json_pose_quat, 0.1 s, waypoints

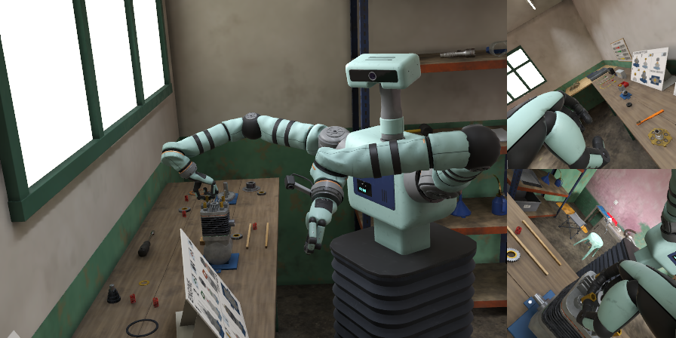R 388 -515 223, 0 0 -100, -91 42 0, 0, tips 15 29 90, 17 48 92, 5 37 54. L 550 404 413, 41 11 -91, -44 -85 -30, 13, tips 14 -21 91, 14 -57 91, 6 -36 62. Base. Camera 1076 1280 886, -42 -86 -28, -89 45 -7
{"right": {"position": [0.388, -0.515, 0.223], "rotation": [0.002, 0.537, -0.844, 0.000], "gripper": 0.000, "thumb": [0.015, 0.029, 0.090], "index": [0.017, 0.048, 0.092], "middle": [0.005, 0.037, 0.054]}, "left": {"position": [0.550, 0.404, 0.413], "rotation": [0.107, -0.943, 0.253, -0.187], "gripper": 0.013, "thumb": [0.014, -0.021, 0.091], "index": [0.014, -0.057, 0.091], "middle": [0.006, -0.036, 0.062]}, "base": [0.000, 0.000, 0.000]}

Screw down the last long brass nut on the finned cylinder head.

{"right": {"position": [0.389, -0.518, 0.222], "rotation": [0.003, 0.224, -0.975, 0.000], "thumb": [0.015, 0.033, 0.088], "index": [0.017, 0.041, 0.088], "middle": [0.005, 0.038, 0.052]}, "left": {"position": [0.550, 0.402, 0.413], "rotation": [0.107, -0.943, 0.253, -0.186], "thumb": [0.015, -0.021, 0.091], "index": [0.014, -0.058, 0.092]}}
